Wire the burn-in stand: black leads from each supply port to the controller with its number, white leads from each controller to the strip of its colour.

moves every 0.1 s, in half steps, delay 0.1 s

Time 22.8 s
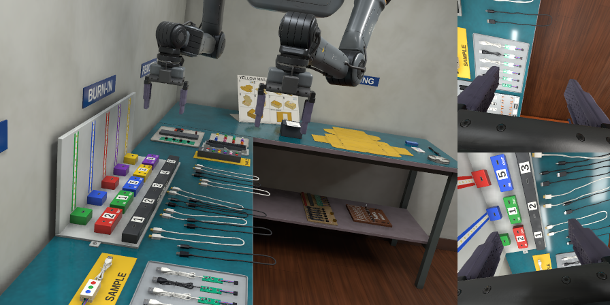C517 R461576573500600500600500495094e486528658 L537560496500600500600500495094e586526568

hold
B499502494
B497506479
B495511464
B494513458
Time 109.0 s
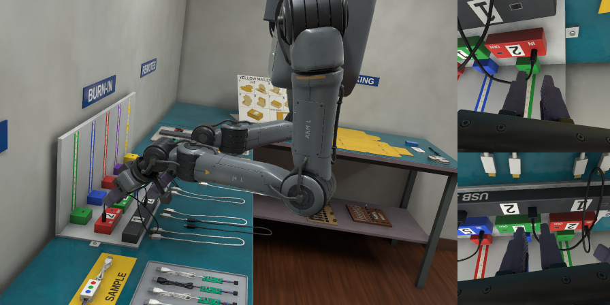C517 R463628553441580501513511401021e569578595 L440627519438574526461499408023e553581466

R541450531564418523500 L568458507473472549500e572478522
R552476540570418524500 L583482511443496544500e554480520
R560504543574420526500 L590500520419526528500
R561524535576422526500 L589514517404544512500
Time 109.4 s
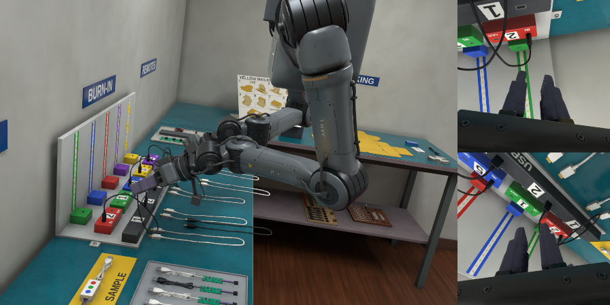C517 R474619560428569498558558443021e571570618 L457619521415553502476465410023e569576468

R566536523577426528500 L585524515399552503500
R569538515579430529500 L585532513402556498500
R572538508581434529500 L584538509402556496500
R570538503584438527500 L580542504402556498500
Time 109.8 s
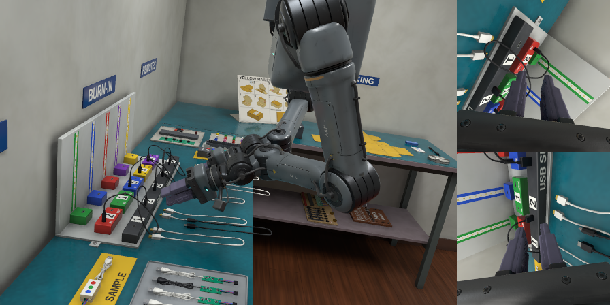C517 R489627565418556492553582522021e573561633 L476625524414550499452416473023e573575463

R570538501586442521500 L578546502402556498500
R568536501589446515500 L578548500402556498500
R564534501589448513500 L576548500402556498500e512494499
R552528500579454510500 L572546500402556498500e529486511
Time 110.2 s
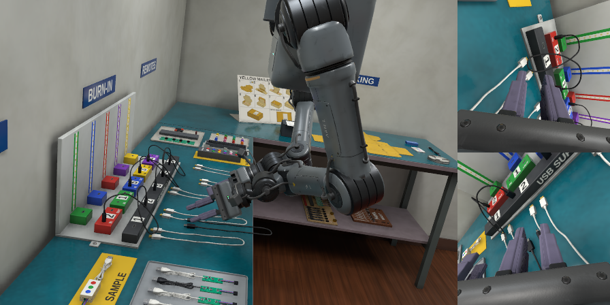C517 R504635565414550489518549585021e576559633 L494635524413550498459429557023e574575460

R534518502559466508500 L570544501404556496500e525486515
R518510502536478504500 L558536502412550497500e507494511
R504504500516490502500 L536524500434538499500
R498502500 L518514500458524498500
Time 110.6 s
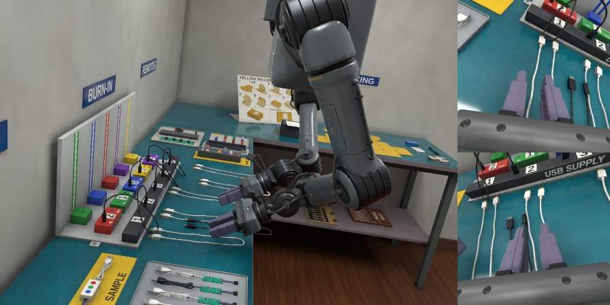C517 R511639565414550489495512599021e576560631 L508644524413550498491487599023e578572462

L506506501482512498500
hold
L500500500
hold
B500496500
